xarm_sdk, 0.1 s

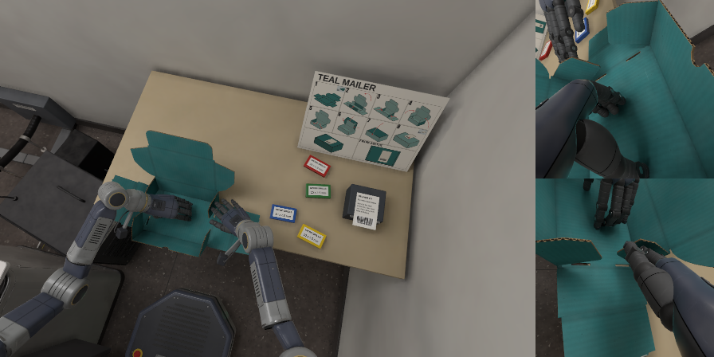R 538 -212 904, -9 -3 -100, 58 81 -8, 30, tips 56 104 74, 27 143 98, 5 153 102, -18 145 97, -39 120 89. L 540 13 867, 1 0 -100, -16 99 0, 81, tips 15 -1 125, 21 -101 126, 4 -93 125, -12 -96 121, -28 -104 102. Base. Camera 421 -349 1883, 31 7 -95, 23 -97 0
right.set_servo_cartesian([538.4, -211.5, 903.9, -175.5, -3.4, 143.9])
right.set_gripper_position(264)
right.move_thumb(55.7, 103.6, 74.3)
right.move_index(26.8, 143.3, 97.5)
right.move_middle(4.7, 153.5, 102.3)
right.move_ring(-18.1, 145.2, 97.2)
right.move_little(-39.3, 119.8, 89.1)
left.set_servo_cartesian([540.4, 12.8, 866.7, 180.0, 0.7, -170.9])
left.set_gripper_position(715)
left.move_thumb(15.2, -1.1, 124.9)
left.move_index(21.0, -100.6, 125.7)
left.move_middle(4.4, -93.0, 124.5)
left.move_ring(-12.3, -96.5, 121.4)
left.move_little(-28.3, -104.1, 102.4)
base.move(0.0, 0.0, 0.0)

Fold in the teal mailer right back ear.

right.set_servo_cartesian([541.1, -173.9, 896.8, -170.9, 1.6, 143.8])
right.set_gripper_position(257)
right.move_thumb(56.0, 103.4, 74.3)
right.move_index(28.2, 142.0, 98.5)
right.move_middle(4.0, 153.6, 101.8)
right.move_little(-39.3, 120.1, 87.8)
left.set_servo_cartesian([538.5, 15.2, 855.7, 179.8, 0.1, -170.9])
left.set_gripper_position(739)
left.move_thumb(15.3, 0.0, 124.8)
left.move_index(21.0, -101.0, 125.9)
left.move_middle(4.5, -95.0, 125.5)
left.move_ring(-12.4, -96.9, 121.4)
left.move_little(-28.1, -104.1, 102.4)
base.move(0.0, -0.2, 0.0)
